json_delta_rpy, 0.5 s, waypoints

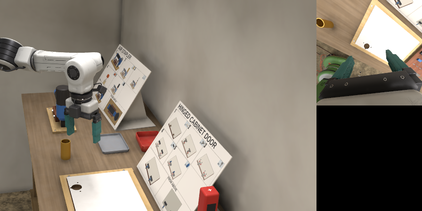R 767 -454 215, 5 -2 -100, 42 -91 4, 94. Base. Camera 125 -1650 909, 57 72 -39, 80 -59 7

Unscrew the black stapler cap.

{"arm": {"position": {"x": 4.9, "y": 15.0, "z": 30.0}}}
